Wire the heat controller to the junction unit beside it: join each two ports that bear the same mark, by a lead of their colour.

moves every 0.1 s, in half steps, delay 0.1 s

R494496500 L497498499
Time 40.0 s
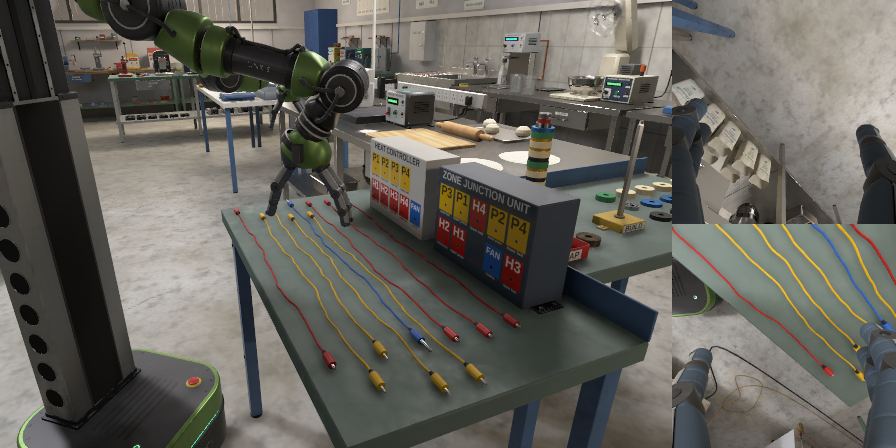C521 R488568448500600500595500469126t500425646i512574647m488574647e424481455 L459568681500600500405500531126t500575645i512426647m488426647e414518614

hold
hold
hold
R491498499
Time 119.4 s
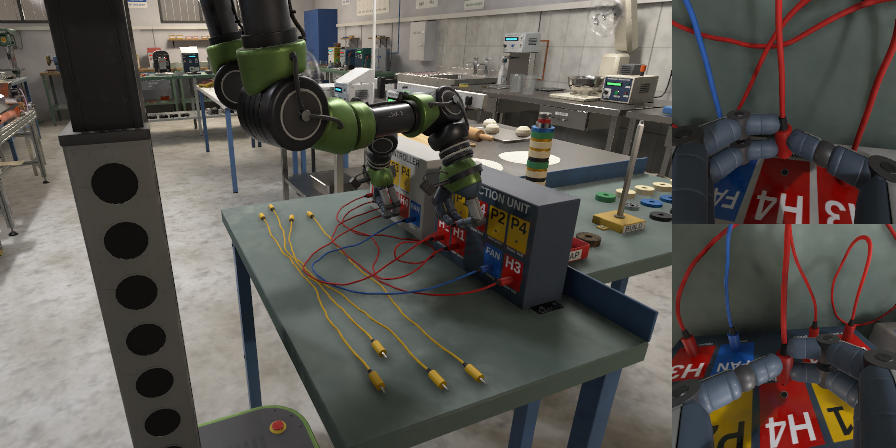C521 R563584467509597520453486587004t500490626i512510630m488511631e482518418 L536604535519598491474514596005t500511627i512489630m488489631e449517515

R518500508t500506498i500494497m500492496 L520498508
R515500507t500504499i500496498m500494497 L517498507
R515498507t500502501i500497499m500496498 L515498507
R517498507 L517498507
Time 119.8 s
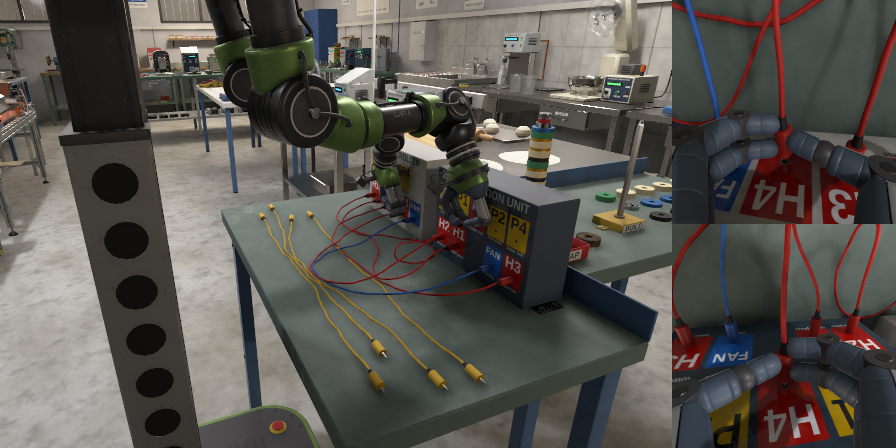C521 R567584468509597520453486587005t500489627i512511630m488511631e485518420 L539604537519598490475514596005t500510627i512489630m488489631e453516516

R519498506t500502500i500498499 L517498507
R522498509 L520498508t500486490i500514492m500515491
R525498510t500503498i500497498 L524498508t500484489i500516491m500516490
R527496511i500496498 L527498509t500482486i500517489m500518488
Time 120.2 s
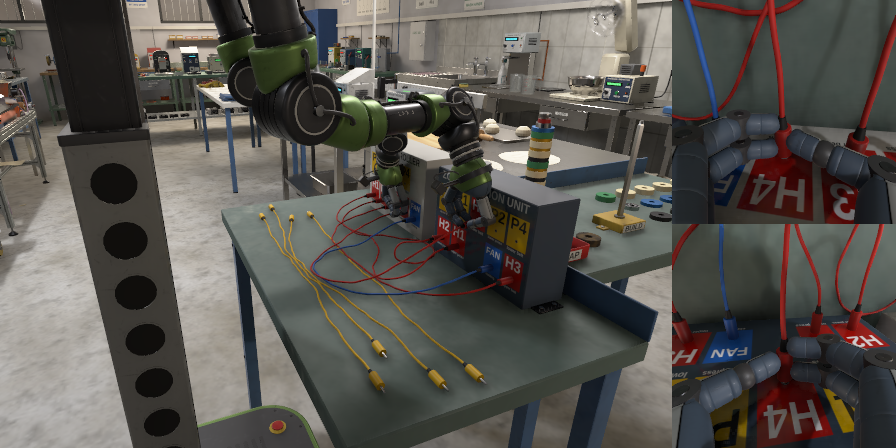C521 R568584469509598520453487587006t500489629i512511631m488512631e487517421 L541604537519598490475514596004t500510626i512489630m488489631e456516516

R530496513t500504498i500495497m500494497 L529498511t500483487
R532496512t500504498 L527498509
R529496511i500494497m500493497 L522498507
R522494507t500504498 L514496503
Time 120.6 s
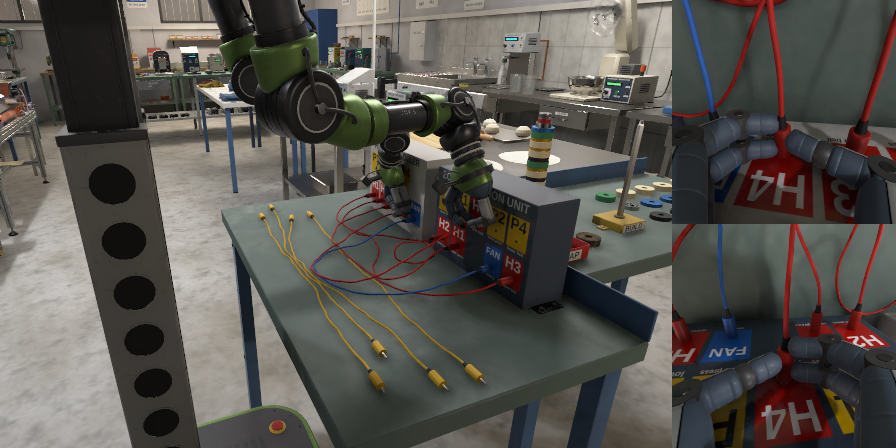C521 R569585469508598519453487587005t500490628i512512631m488512631e489517423 L542604538518598490475514596004t500509625i512488630m488489631e458515517

R512494504t500505497i500493496m500492496 L504496501
R506494500 L499496498
R502496499t500506497i500492496m500491496 L494498496
R502496499502500499500
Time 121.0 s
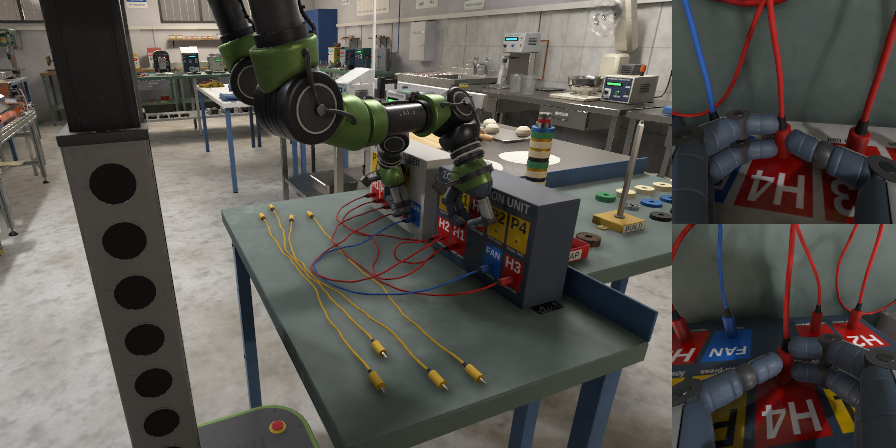C521 R569585469509598520453487587005t500490628i512512631m488512631e488517422 L542604538519598491475514596004t500509626i512488630m488489631e457515517

Rt500506496i500492495m500491495
Rt500507496i500492495m500490495 Lt500484489i500516490m500517489
Lt500487492i500514492m500514491
Rt500508495i500491495m500489494 Lt500486490i500515491m500516490
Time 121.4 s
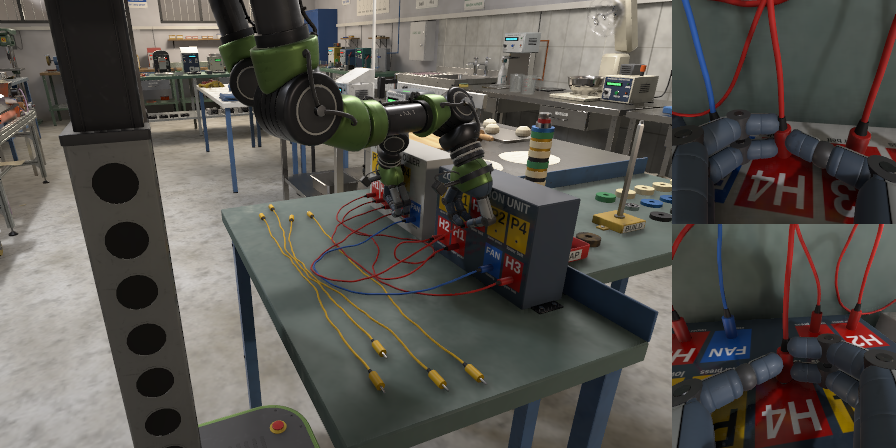C521 R568585469509598520453486587004t500490627i512511631m488512631e487517421 L542604538519598491475514596004t500510626i512489630m488489631e456516516

Lt500484488i500517490m500517489
R507496502 L497498499t500483487i500517489m500518488
R511496502t500509494i500490494m500488493 L503498501
R517496505 L504498501
R522496507
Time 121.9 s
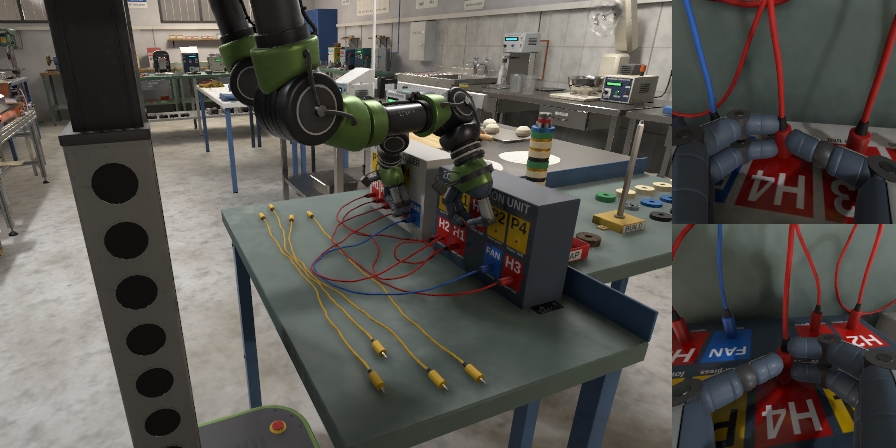C521 R568585469509598520453486587004t500491627i512511631m488512631e487517421 L542604538519598490475514596004t500510626i512489630m488489631e456516516

R527496509t500510494i500488494m500487493 Lt500485489i500516490m500516489
R532496512t500511493i500488493 Lt500483487i500517489m500518488
R537494514
R542494517t500511492i500487492m500486492
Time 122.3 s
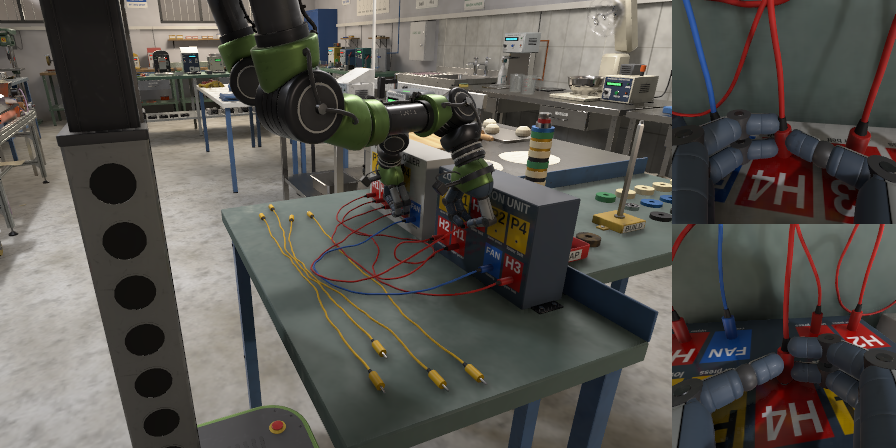C521 R569585469508598520453486587004t500491627i512512631m488512631e488517422 L542604538519598491475514596004t500510626i512489630m488489631e457515517

R545492518
R545492518
R539492514t500512492i500485492m500484492
R527490509
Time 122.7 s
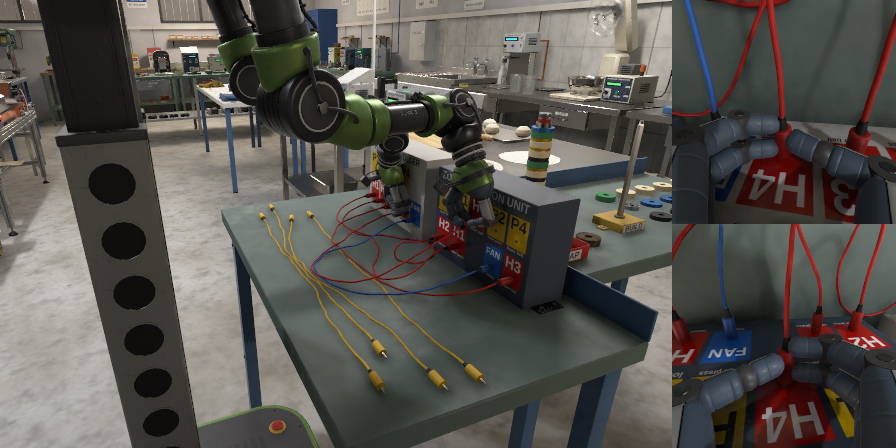C521 R569585469507598519453486587004t500491626i512512631m488512631e489517423 L542604538519598491475514596004t500510626i512489630m488489631e457515517

R517490505t500513491i500485491m500484491
R510492503
R507492502t500514490i500484490m500483490
hold
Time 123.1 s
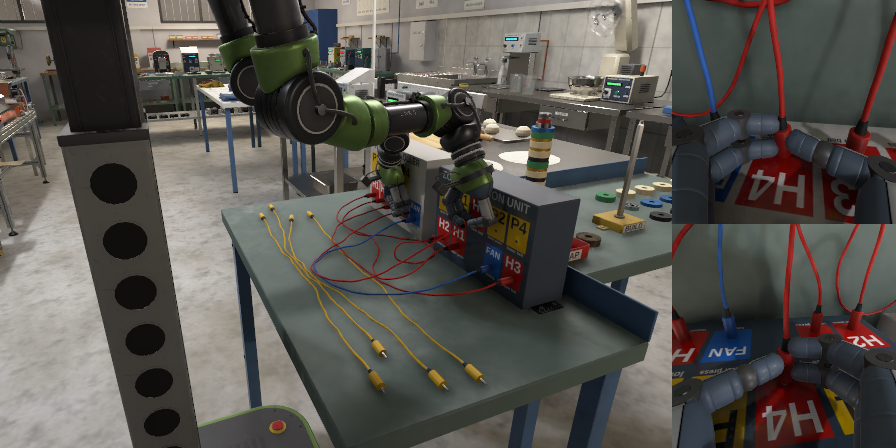C521 R569585469509598520453486587004t500491626i512512631m488512631e488517422 L542604538519598490475514596004t500510626i512489630m488489631e457515517

Rt500515489i500484490
hold
Rt500516488i500483490m500482489
hold
Rt500517487i500482489m500481488
R504494501499500503500
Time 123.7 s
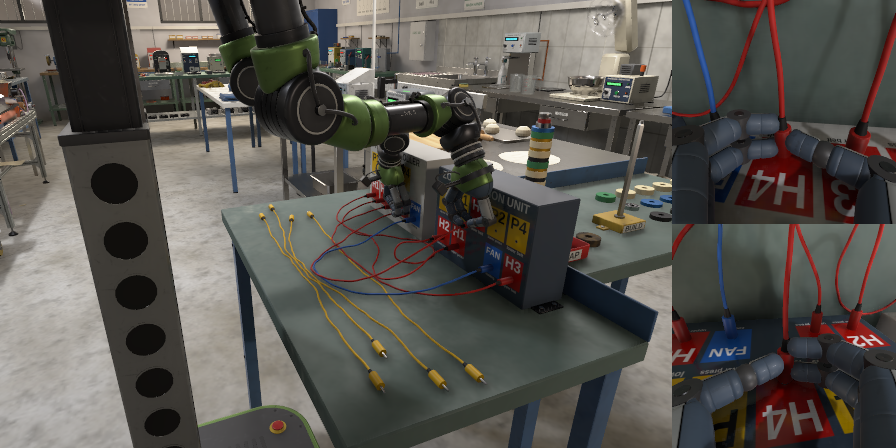C521 R569585469508598520453486587003t500491627i512511631m488512631e488517422 L542604538519598491475514596004t500510626i512489630m488489631e456515517

R500494500498498505500
R500494500495496510500 L504498501
R497496499495496510500
R497496499497496510500t500518486m500480487
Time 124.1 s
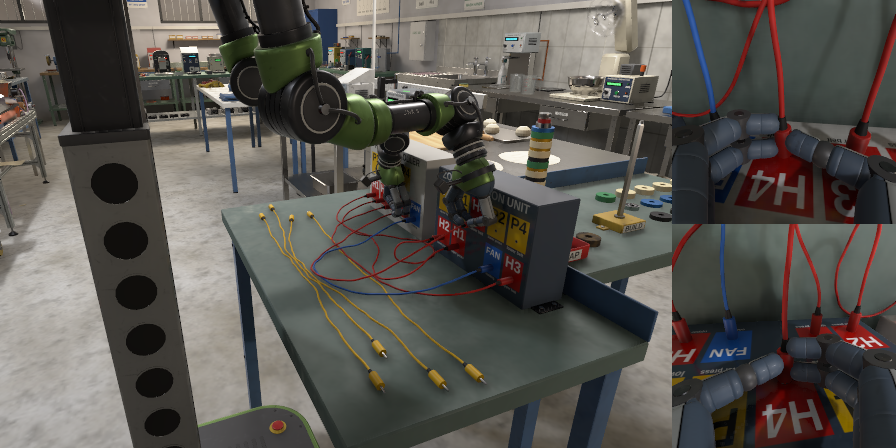C521 R569584469505598518452486587003t500491627i512511631m488511632e489517422 L542604538519598491475514596004t500510626i512489630m488489631e456515516

R497496499498498505500
hold
hold
hold
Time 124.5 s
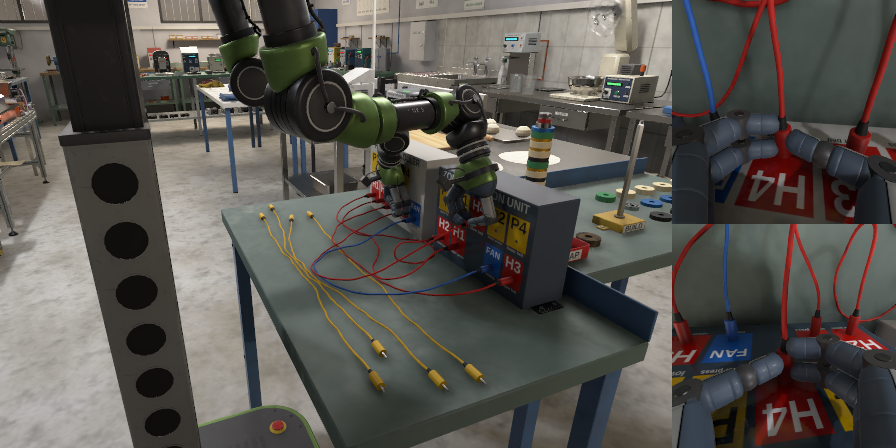C521 R568584469501599517452486586003t500491627i512510630m488511632e490516424 L542604538519598491475514596004t500510626i512489630m488489631e456516516

R505498502
R510500505500502500500
R517498507t500517487m500481488
R523498511
R530498513t500518486i500482488m500480487
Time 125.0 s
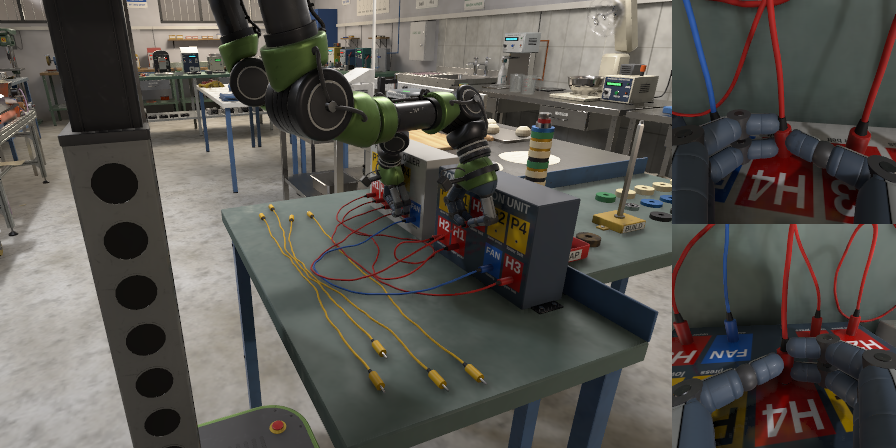C521 R569584469500599516452486587003t500491627i512511631m488511632e491516424 L542604538519598491475514596004t500510626i512489630m488489631e456515516

R533498514
R533496514
R530496513
R520496508
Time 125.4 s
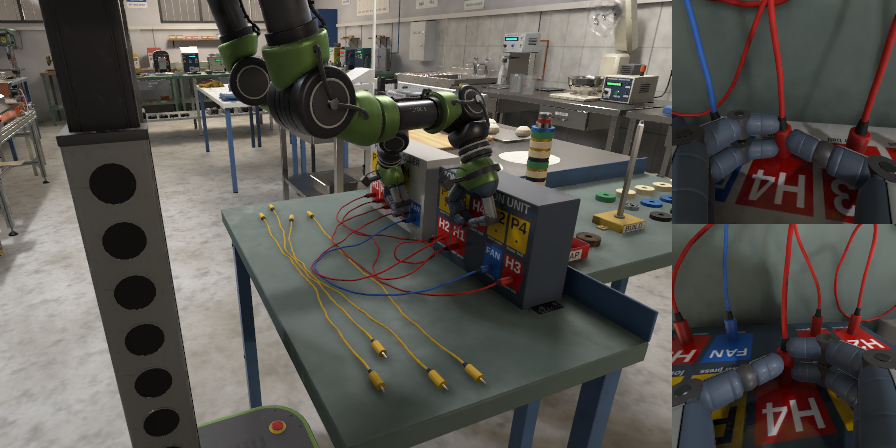C521 R569585469500599516453486587003t500491627i512511631m488512631e493516425 L542604538519598491475514596004t500510626i512489630m488489631e457515517

R512496504
R505498502
R500498500
R498498501
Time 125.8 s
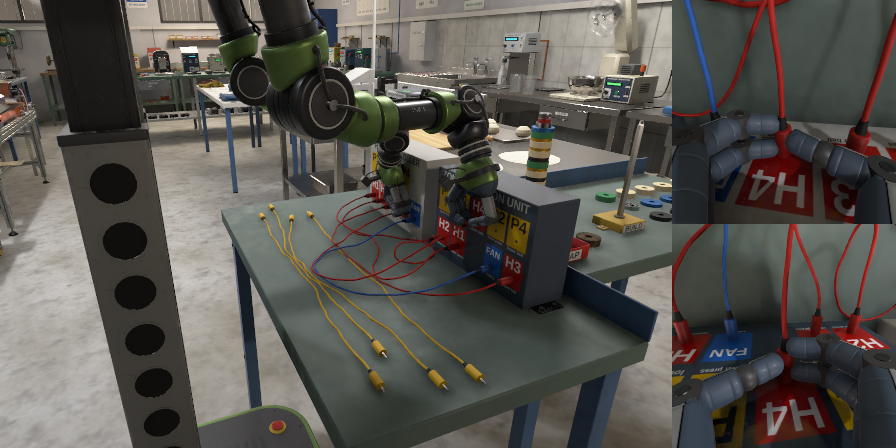C521 R569584469501599516453486587003t500491627i512511631m488511632e492516425 L542604538519598490475514596004t500510626i512489630m488489631e457515517

hold
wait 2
Rt500516488i500485490m500483489
R500498500501500497500t500512492i500488493m500486492
R500498500504500494500t500509495i500491495m500488494
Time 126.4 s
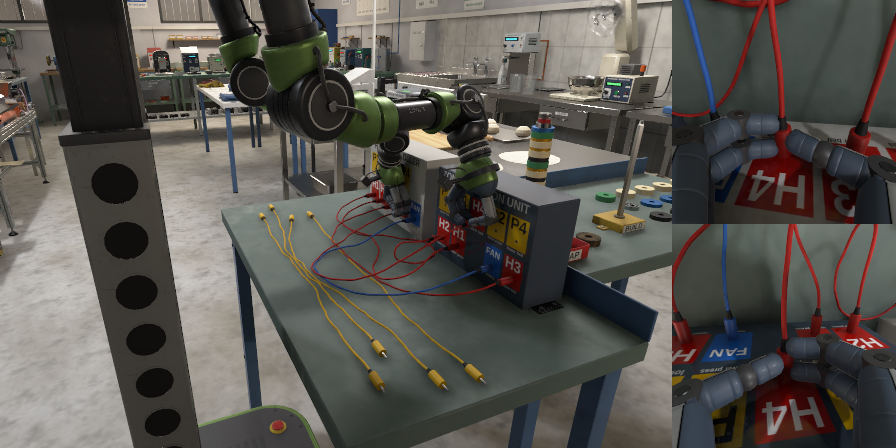C521 R569584469501599517453486587003t500491627i512510631m488511632e491516424 L542604538519598491475514596004t500510626i512489630m488489631e456516516

R500498500505502490500t500506497i500494496m500491495
R500500500507502485500t500504498i500495497m500493496
R500500500507502485500t500502499i500496498m500494497
Rt500502500i500498499m500495497
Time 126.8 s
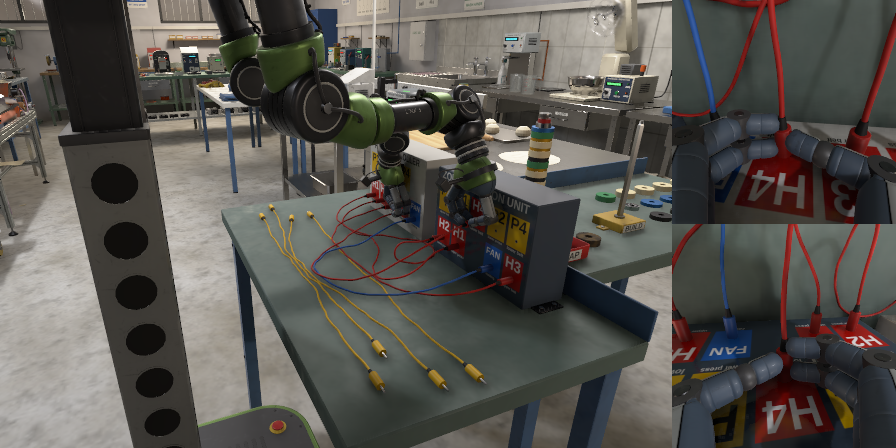C521 R569584469506598519453486587004t500490627i512510631m488511632e489517423 L542604538519598491475514596004t500510626i512489630m488489631e456515516

Rt500502500m500496497
R500500500501500497500
Rt500502499
Rm500496498
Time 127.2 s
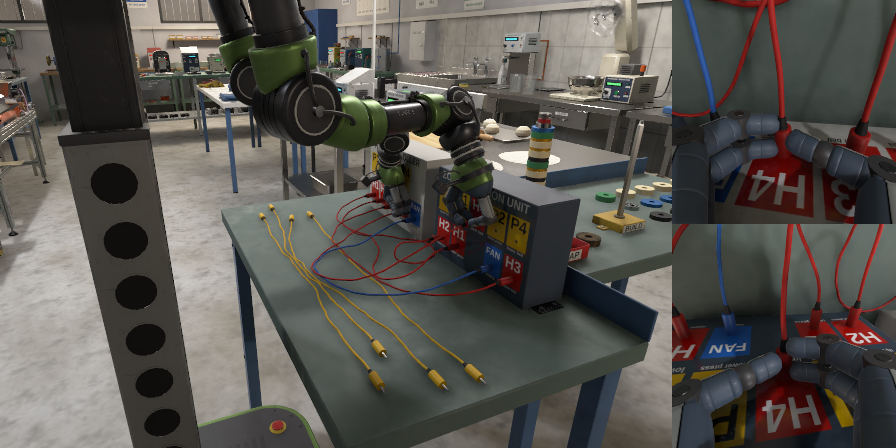C521 R569584469510597521452486587004t500489628i512510631m488511632e487517421 L542604538519598491475514596004t500510626i512489630m488489631e456515517

hold
Rt500501500i500499500m500498499
Rt500500501i500499500m500499500
Rt500498500i500502500m500502500
Rt500497500i500503500m500503500
Rt500496500i500505500m500505500
Rt500491500i500509500m500508499
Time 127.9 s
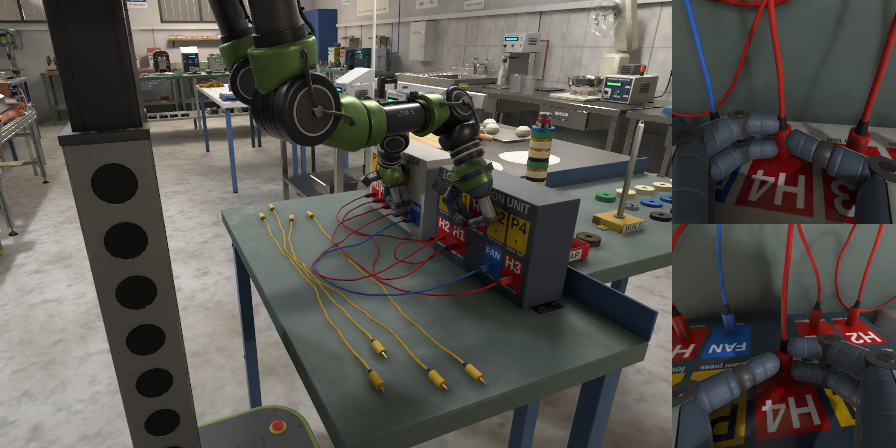C521 R569584469511597521452486587008t500487628i512512630m488513632e486517421 L542604538519598491475514596004t500510626i512489630m488489631e456515516

Rt500492501i500509500m500506499
Rt500495501i500505500
hold
hold
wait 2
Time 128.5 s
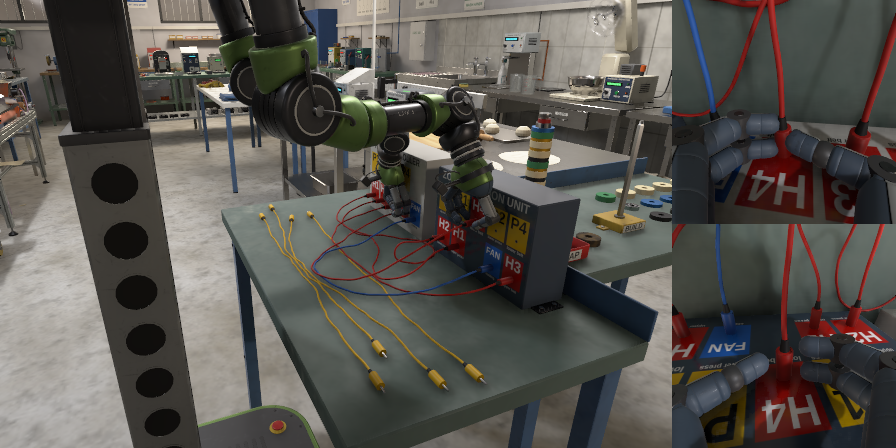C521 R569584470511597521452486587024t500479629i512520630m488520631e487517421 L542604538519598491475514596004t500510626i512489630m488489631e456516516

R497502499499502498500t500505500i500495500m500495500
R495504498501504497500
R495506498t500505500i500495500m500495500
R497504499501502497500t500505500i500495500m500495500
Rt500505500i500495500m500495500
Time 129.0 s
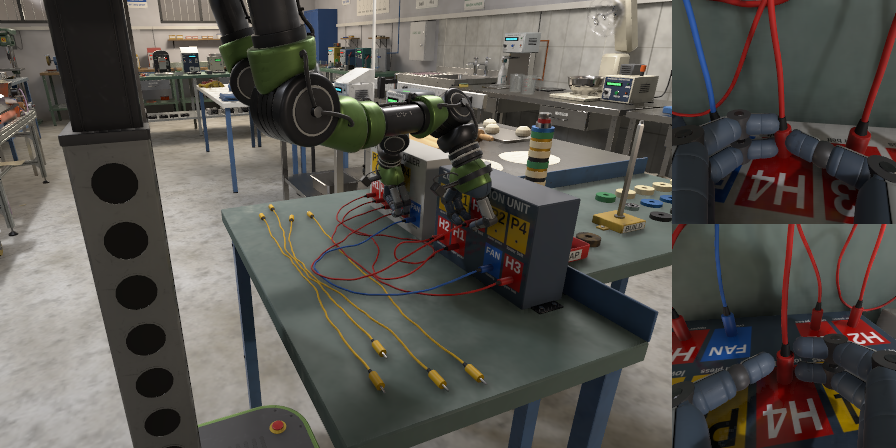C521 R569585469512597522453486587014t500484629i512515630m488515631e486517421 L542604538519598491475514596004t500510626i512489630m488489631e456516516

Rt500505500i500495500m500495500
Rt500499500i500498500m500500499
Rt500503498i500498499m500497498
Rt500508495i500494497m500493496
Rt500512493i500492495m500490495
R499498498498498505500t500516489i500488493m500486493
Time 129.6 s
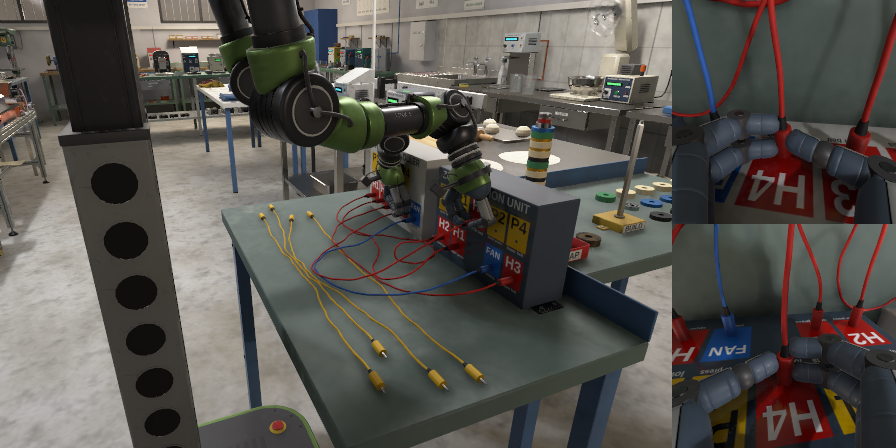C521 R569585469513597522453487587007t500488629i512512631m488512631e486517420 L542604538519598491475514596004t500510626i512489630m488489631e456515516

R499496498496494512500t500521483i500483489m500482489
R502496499495492515500m500482489
R510496503495494510500
R515496505
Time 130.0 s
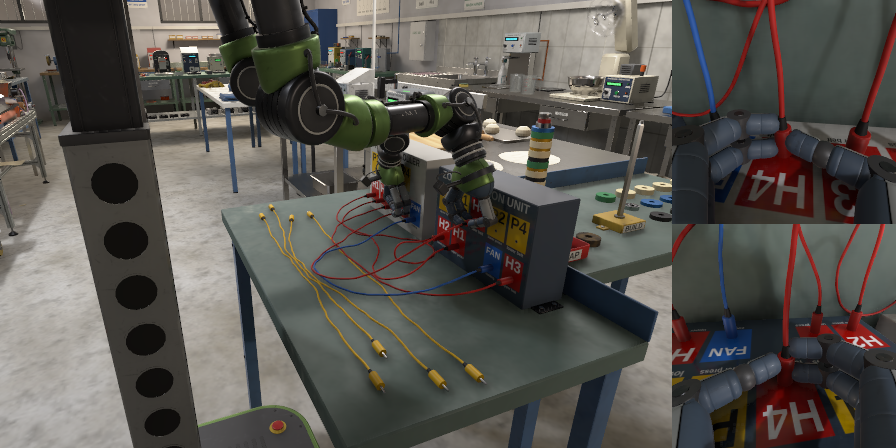C521 R569585469506598520452486586005t500490627i512511630m488512630e488517422 L542604538519598491475514596004t500510626i512489630m488489631e456516516

R520498508
R523498511
R528496513
R530496513
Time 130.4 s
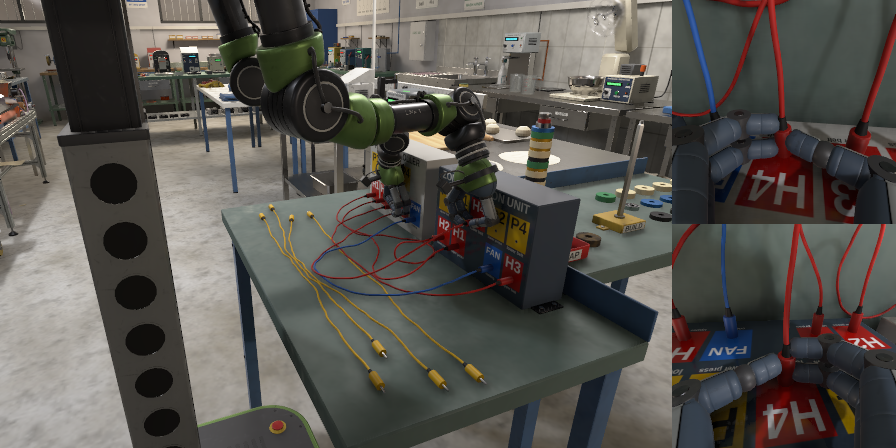C521 R569585469504598518451486586005t500490626i512512630m488512630e490516423 L542604538519598491475514596004t500510626i512489630m488489631e457515517

hold
R522496509
R512496504
R503496501
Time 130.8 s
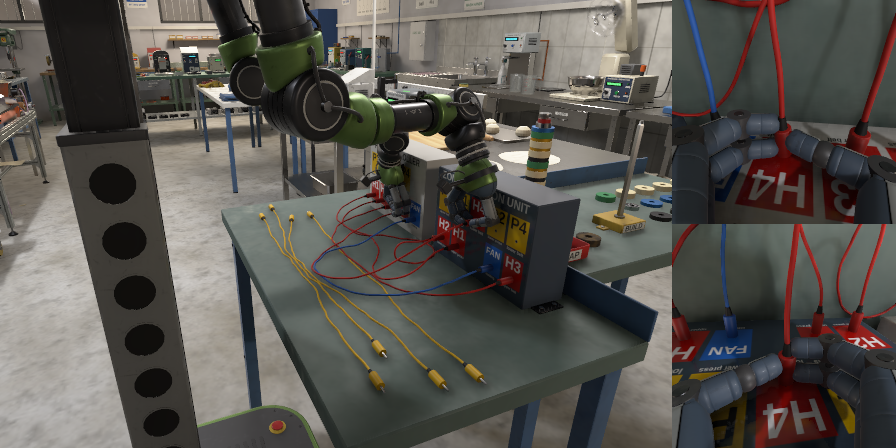C521 R569585469505598518451486586005t500491626i512512630m488512630e491516424 L542604538519598491475514596004t500510626i512489630m488489631e457515517

R496496499
R495496498
R496496499
R496496499
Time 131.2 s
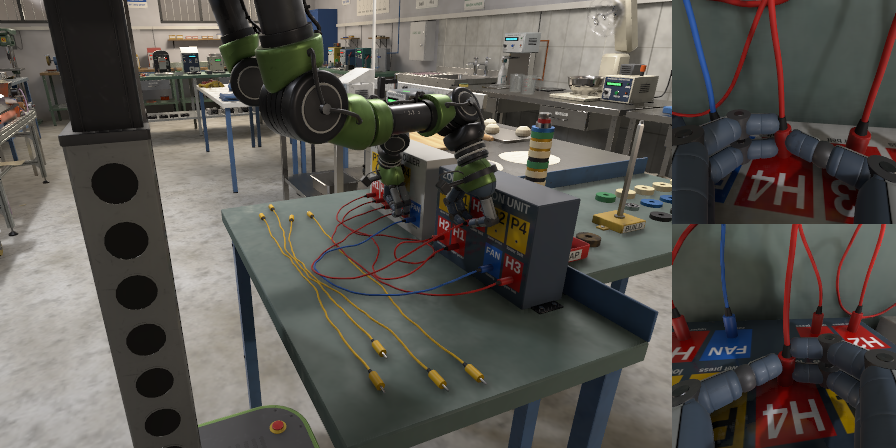C521 R569585469505598519451486586005t500490626i512512630m488512630e489517423 L542604538519598491474514596004t500510626i512489630m488489631e456515517

hold
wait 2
Rt500516489i500484490m500484490 Lt500485489i500515490m500516489
R497498499t500506496i500493495m500493495 L502498499t500494496i500506495m500506494
Rt500494502i500504499m500504499 L500498500t500507502i500495499m500495498
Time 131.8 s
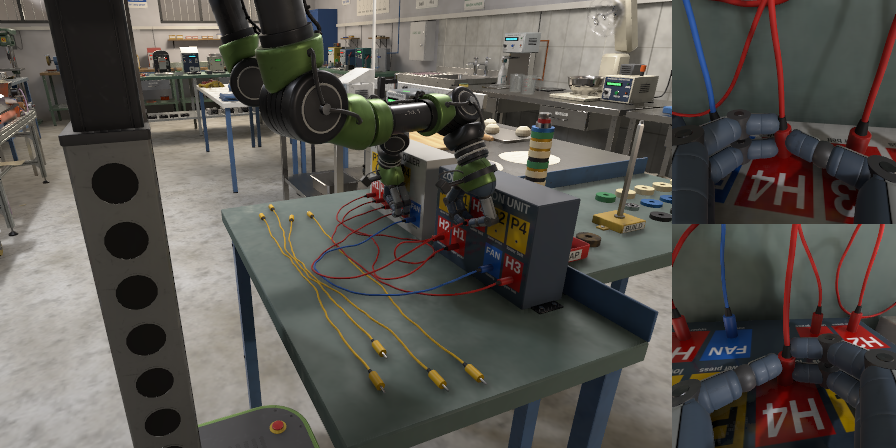C521 R569585469505598519451486586005t500490626i512512630m488512630e489517422 L542604538519598491475514596004t500510626i512489630m488489631e456516516

R499500498t500489503i500508500m500508500 L499498498t500511504i500492500m500491500
Rt500489503i500509500m500508500 Lt500512504i500491501m500491501
R499498498i500506501 L495498498
R492492495t500498501i500502501m500502501 L486484497t500502501i500498501m500498501
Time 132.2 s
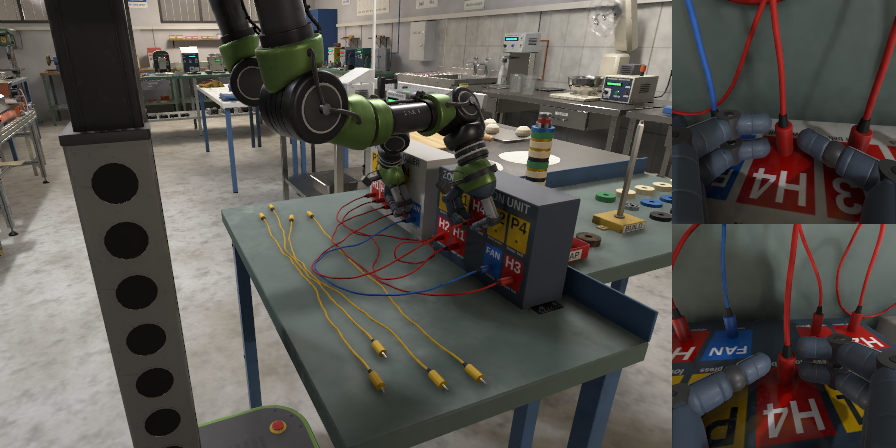C521 R569585469505598519451486586023t500480629i512519630m488519630e489517422 L542604538519598491475514596023t500521629i512481630m488481630e456516516

R481484490500502500500 L476466494500498500500
R469478479500512500500m500499500 L463444492497488499500t500499500i500501500
R461472469498526501500 L452432490495474498500
R457474456497540499500 L440424494493462498500
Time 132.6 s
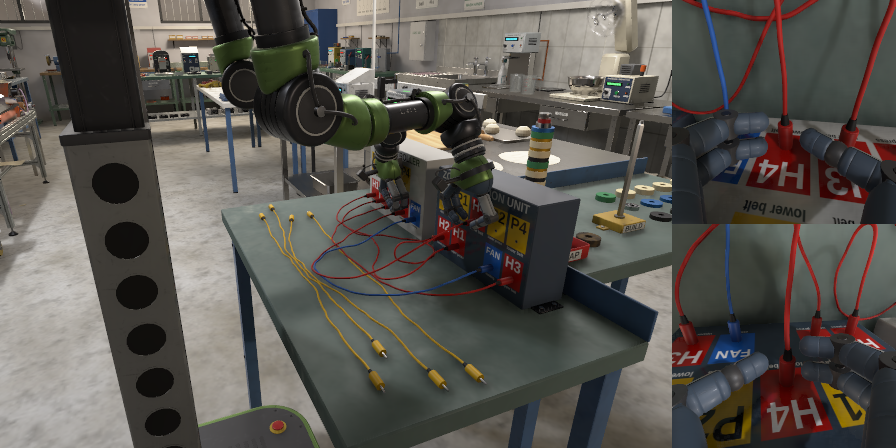C521 R566582467506598519454486588024t500479630i512520631m488520631e487517421 L539598537520598491472515595024t500521630i512480631m488480631e451517516

R455480446496546499500 L432426499491456499500
R457488433496550499500 L427432505490452497500
R462496424496550499500 L423440511492450496500
R465504415496552499500 L423452515494450496500
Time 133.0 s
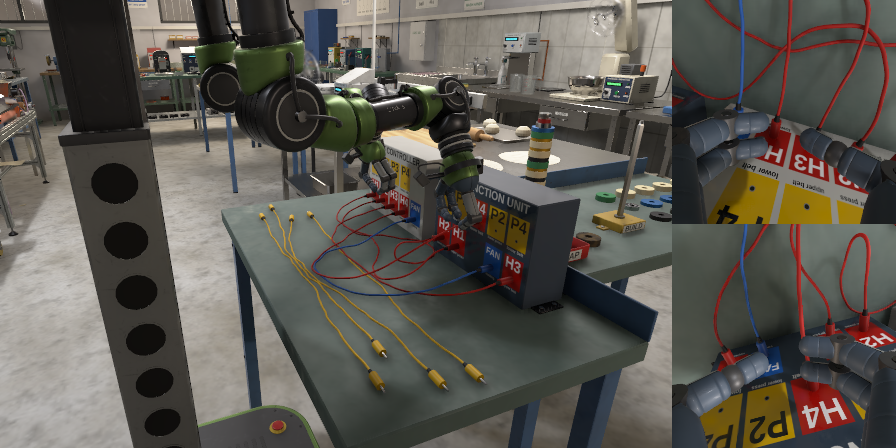C521 R560579458511598515478488597024t500479630i512520631m488520631e481518416 L528587537524597491449520584024t500521630i512480631m488480631e440518515

R467512410496552499500 L420462520495450498500
R470518405496552499500 L421472524496450499500
R473524401496550499500 L420482527497450499500
R477530402496550499500 L423492528500448500500
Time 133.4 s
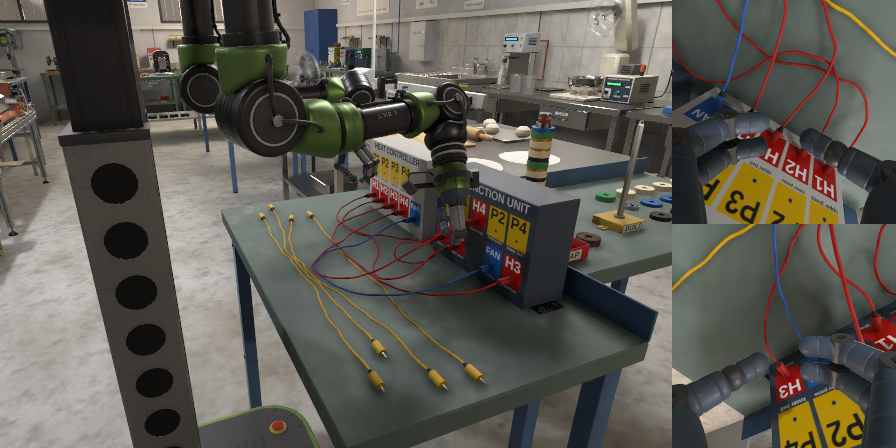C521 R555581443515599509507490599024t500479630i512520631m488520631e475519412 L515580541527596496428523566024t500521630i512480631m488480631e430519513

R481536400496550499500 L424502532501448502500
R483540400496550499500 L427510535503448503500
R486542401496550499500 L429520534504450505500
R489544404496550499500 L434528534504450505500
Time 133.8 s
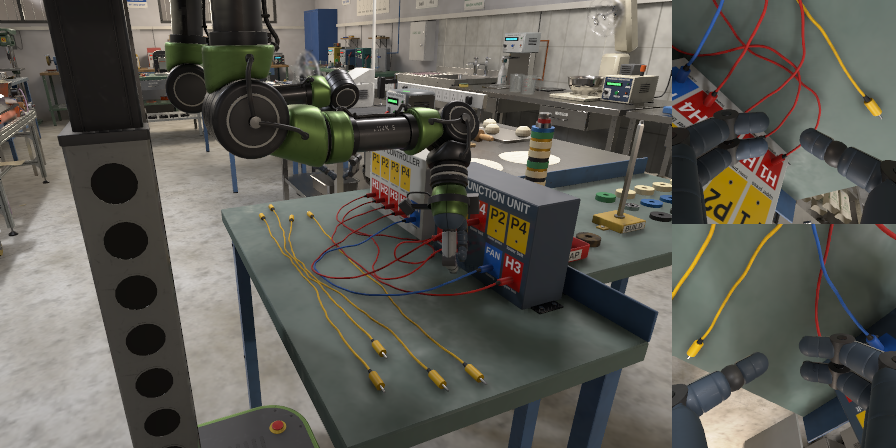C521 R552587427516599503535492593024t500479630i512520631m488520631e470518409 L503581546527596505412523542024t500521630i512480631m488480631e422518511

R491546410496550499500 L438536533503450508500
R493546415496550499500 L444542533503450509500
R495546421496548499500 L448550533503450509500
R498546429496548499500 L454556531502450512500
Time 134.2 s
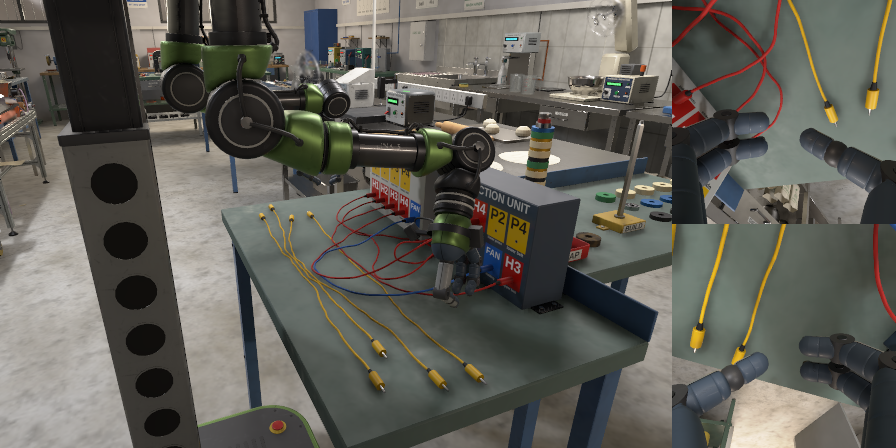C521 R550595412516599496560493580024t500479630i512520631m488520631e470518410 L493587552520597513403518516024t500521630i512480631m488480631e420518509

R500546436497548499500 L460562529502450512500
R500544447497546499500 L469566526500452513500
R501540455496544499500 L474568522500454513500
R501532468496538499500 L481562518500460513500
